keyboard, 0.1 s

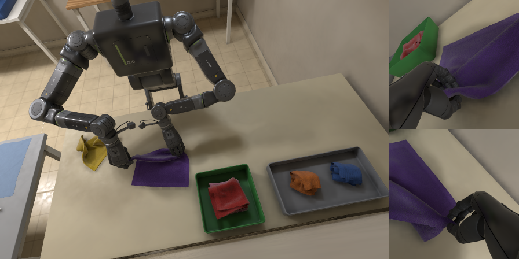R -389 817 320, -5 98 18, 24 18 -95, 1, tips 16 42 123, 24 58 126, 4 58 126, -12 51 122, -28 52 109. L -198 896 396, 3 100 -7, -41 7 91, 18, tips 16 -37 120, 21 -67 124, 4 -73 124, -13 -73 122, -28 -75 109. Base. Camera 910, -9 87 49, 99 10 0

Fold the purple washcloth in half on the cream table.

R> x1 L> d1 f1 s1 x18 thumb 0 -1 0 index 0 2 0 middle 0 2 -1 ring 0 2 0 little 0 2 0
